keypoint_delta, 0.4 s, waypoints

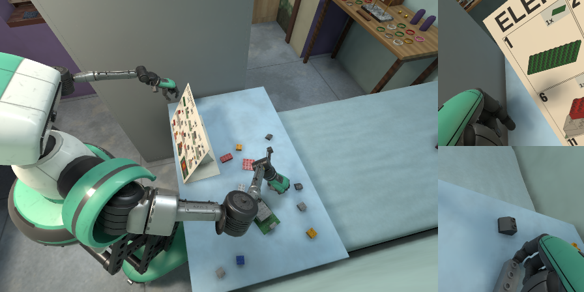R 260 961 361, 0 100 -1, 94 0 -34, 38, tips 15 11 124, 15 83 125, 6 44 66, -9 41 58, -21 40 52. L -284 829 846, 0 100 0, -87 0 -50, 14, tips 15 -27 124, 15 -67 125, 7 -43 74, -10 -40 66, -21 -39 60. Base. Camera 1697, -2 85 53, 100 3 0

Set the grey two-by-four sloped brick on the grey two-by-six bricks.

R500488500514501495487501505t501524496i502476496m500501497r499501498l500501498 L500500500504500502496500498t500500500i500500500m500500500r500500499l500500500 B500500500
